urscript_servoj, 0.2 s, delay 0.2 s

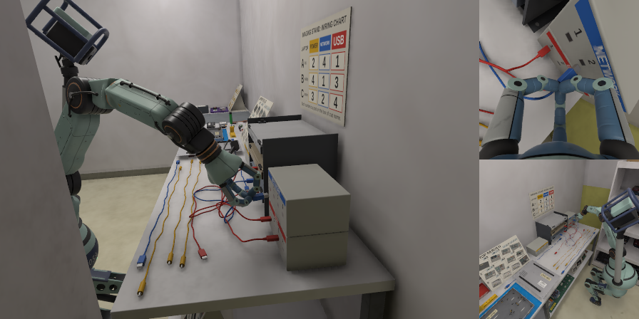R joints 37 23 73 39 50 10, 613 -314 128, 58 2 -82, 37 -90 24, 1, tips 0 -8 133, 7 4 129, -7 6 134. Torso joints 48. Base. Camera 536 -974 448, 8 95 -31, 99 -10 -6
servoj([0.6519, 0.3982, 1.2657, 0.6749, 0.8713, 0.1661])
rq_move(253)
set_thumb([0.000, -0.008, 0.133])
set_index([0.007, 0.004, 0.129])
set_middle([-0.007, 0.006, 0.134])
set_torso([0.048])
set_base([0.000, 0.000, 0.0000])

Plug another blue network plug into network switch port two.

servoj([0.6474, 0.4078, 1.2460, 0.6674, 0.8757, 0.1796])
rq_move(255)
set_thumb([0.000, -0.002, 0.129])
set_index([0.005, 0.003, 0.128])
set_middle([0.001, -0.001, 0.128])
set_base([0.000, 0.000, 0.0001])
